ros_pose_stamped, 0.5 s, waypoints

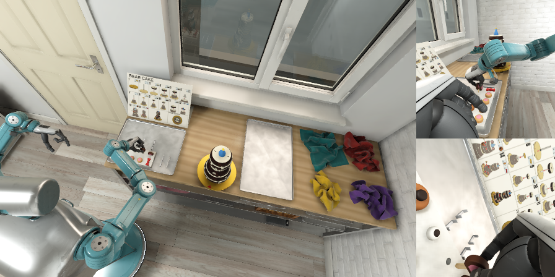R 586 -27 84, 11 -49 -86, 97 23 0, 0, tips 15 36 124, 16 58 126, 6 44 67. L 364 293 220, -37 -55 -75, -72 68 -14, 44, tips 15 -6 124, 15 -87 126, 6 -44 75. Base. Camera 195 -552 1263, 47 15 -87, 42 -91 7
right_pose: {position: {x: 0.5857, y: -0.0268, z: 0.0837}, orientation: {x: 0.598, y: 0.758, z: -0.163, w: 0.203}}
right_gripper: {position: 0.0004}
right_thumb: {thumb_x: 0.0149, thumb_y: 0.0356, thumb_z: 0.1243}
right_index: {index_x: 0.0159, index_y: 0.0577, index_z: 0.1258}
right_middle: {middle_x: 0.0063, middle_y: 0.0442, middle_z: 0.0667}
left_pose: {position: {x: 0.3635, y: 0.2930, z: 0.2198}, orientation: {x: 0.346, y: -0.869, z: 0.198, w: 0.292}}
left_gripper: {position: 0.0440}
left_thumb: {thumb_x: 0.0153, thumb_y: -0.0065, thumb_z: 0.1243}
left_index: {index_x: 0.0154, index_y: -0.0869, index_z: 0.1255}
left_middle: {middle_x: 0.0061, middle_y: -0.0440, middle_z: 0.0745}
base: {forward: 0.0000, left: 0.0000, turn_left: 0.000}

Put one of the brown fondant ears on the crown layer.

right_pose: {position: {x: 0.6210, y: -0.1833, z: 0.1824}, orientation: {x: 0.629, y: 0.732, z: -0.172, w: 0.195}}
right_gripper: {position: 0.0000}
right_thumb: {thumb_x: 0.0160, thumb_y: 0.0424, thumb_z: 0.1228}
right_index: {index_x: 0.0169, index_y: 0.0512, index_z: 0.1239}
right_middle: {middle_x: 0.0062, middle_y: 0.0441, middle_z: 0.0664}
left_pose: {position: {x: 0.3636, y: 0.2929, z: 0.2197}, orientation: {x: 0.346, y: -0.869, z: 0.197, w: 0.292}}
left_gripper: {position: 0.0441}
left_thumb: {thumb_x: 0.0146, thumb_y: -0.0058, thumb_z: 0.1250}
left_index: {index_x: 0.0150, index_y: -0.0870, index_z: 0.1247}
left_middle: {middle_x: 0.0061, middle_y: -0.0441, middle_z: 0.0745}
base: {forward: 0.0001, left: 0.0000, turn_left: 0.000}
